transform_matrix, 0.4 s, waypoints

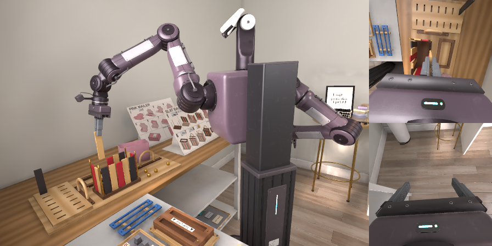R 322 -478 -6, 40 -55 -73, -81 -59 0, 110. L 236 596 267, -11 20 -97, 88 47 0, 5. Base. Camera -721 499 542, 92 -28 -27, -31 -95 -6
right matrix: 0.429 -0.808 0.403 0.322 -0.590 -0.589 -0.553 -0.478 0.684 0.000 -0.730 -0.006; gripper: 0.110
left matrix: -0.461 0.881 -0.105 0.236 0.858 0.473 0.198 0.596 0.224 0.001 -0.975 0.267; gripper: 0.005
base: 0.000 0.000 0.000

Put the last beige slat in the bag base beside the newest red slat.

right matrix: 0.429 -0.808 0.403 0.323 -0.590 -0.589 -0.553 -0.478 0.684 0.000 -0.729 -0.006
left matrix: -0.461 0.881 -0.104 0.236 0.859 0.473 0.197 0.596 0.222 0.001 -0.975 0.176; gripper: 0.000
